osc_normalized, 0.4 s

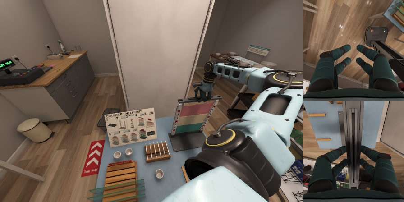R 315 -660 1195, 0 0 -100, 86 -51 0, 25, tips 19 -20 130, 19 21 131, -19 21 131, -19 -20 130. L 205 498 1226, 0 0 -100, 0 -100 0, 12, tips 19 15 131, 19 -14 131, -19 -14 131, -19 14 131. Base. Head -40 40. Camera 118 -57 1628, 59 -49 -64, -64 -77 0

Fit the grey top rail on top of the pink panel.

[0.000, 0.002, 0.003, 0.000, 0.000, 0.000, 0.82, 0.000, 0.000, 0.000, 0.000, 0.000, 0.000, 0.000, 0.000, 0.000, 0.000, 0.000, 0.000, -0.005, 0.003, -0.001, 0.000, 0.000, 0.000, 0.77, 0.000, 0.000, 0.000, 0.000, 0.000, 0.000, 0.000, 0.000, 0.000, 0.000, 0.000, 0.000, 0.000, 0.000, 0.000, 0.000, 0.000]
